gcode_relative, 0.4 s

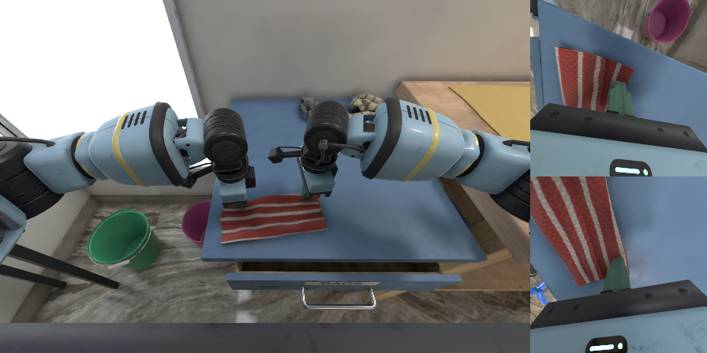R 489 -104 136, 0 1 -100, 99 12 0, 0. L 465 65 137, -1 0 -100, 99 13 -1, 0. Base. Head 0 52. Camera 206 0 571, 62 0 -79, 0 -100 0

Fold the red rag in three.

T1 G91 G1 X-37.9 Y-10.7 Z0.0 A-0.3 B-0.3 C-3.4 S0.0
T2 G91 G1 X-24.8 Y-10.0 Z0.0 A-0.1 B0.0 C-4.1 S0.0
